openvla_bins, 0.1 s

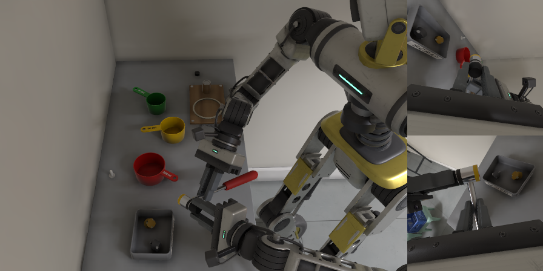R 4 140 1013, -36 93 6, -70 -32 65, 11. L -13 166 953, -69 -31 66, 10 -94 -34, 24. Base. Camera 991, 0 -68 -73

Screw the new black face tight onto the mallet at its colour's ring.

128 128 128 128 128 128 0 128 128 128 128 128 127 86 128 128 128
